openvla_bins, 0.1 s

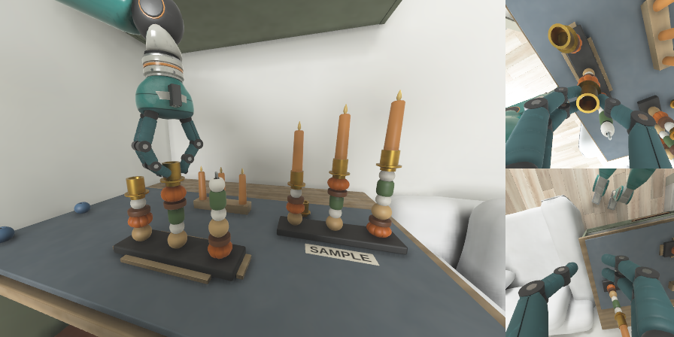R 254 -58 45, 1 98 19, -91 -7 41, 34, tips 0 -26 146, 12 25 147, -12 25 147. L -145 -3 308, 1 98 18, 69 -14 71, 19, tips 0 18 144, 12 -20 146, -12 -17 146. Base. Head 46 11. Camera 246, 0 -98 -19

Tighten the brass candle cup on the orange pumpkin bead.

128 128 128 128 128 128 69 128 128 128 128 128 128 128 128 128 128 128 127 129 169 135 9 128 128 128 128 128 128 128 128 128 128 128 128 128 128
